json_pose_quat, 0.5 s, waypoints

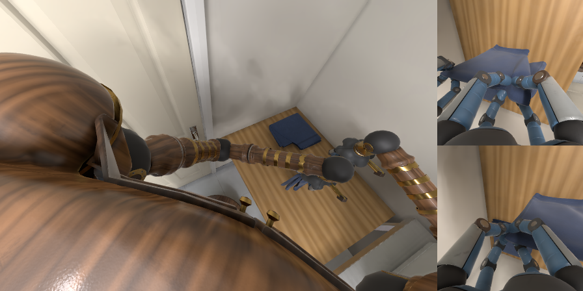R 624 -402 275, 31 -18 -93, -14 96 -23, 6, tips 0 -12 174, 11 -4 172, -5 14 174, -12 1 174. L 459 -282 276, 31 -18 -93, -94 -20 -27, 15, tips 0 16 173, 14 6 173, 0 -18 175, -15 -3 173. Base. Camera 92 24 970, 39 21 -90, 46 -89 0
{"right": {"position": [0.624, -0.402, 0.275], "rotation": [0.148, -0.087, 0.979, -0.106], "gripper": 0.006, "thumb": [0.000, -0.012, 0.174], "index": [0.011, -0.004, 0.172], "middle": [-0.005, 0.014, 0.174], "ring": [-0.012, 0.001, 0.174]}, "left": {"position": [0.459, -0.282, 0.276], "rotation": [0.033, -0.755, 0.630, -0.179], "gripper": 0.015, "thumb": [0.000, 0.016, 0.173], "index": [0.014, 0.006, 0.173], "middle": [0.000, -0.018, 0.175], "ring": [-0.015, -0.003, 0.173]}, "base": [0.000, 0.000, 0.000]}

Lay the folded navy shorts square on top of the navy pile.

{"right": {"position": [0.652, -0.404, 0.281], "rotation": [0.152, -0.090, 0.979, -0.103], "gripper": 0.000, "thumb": [0.000, 0.005, 0.161], "index": [-0.015, 0.000, 0.154], "middle": [0.000, -0.015, 0.152], "ring": [0.017, 0.000, 0.152]}, "left": {"position": [0.483, -0.285, 0.280], "gripper": 0.000, "thumb": [0.000, 0.002, 0.163], "index": [-0.011, 0.000, 0.154], "middle": [0.000, 0.012, 0.154], "ring": [0.011, 0.000, 0.154]}, "base": [-0.001, 0.000, 0.000]}
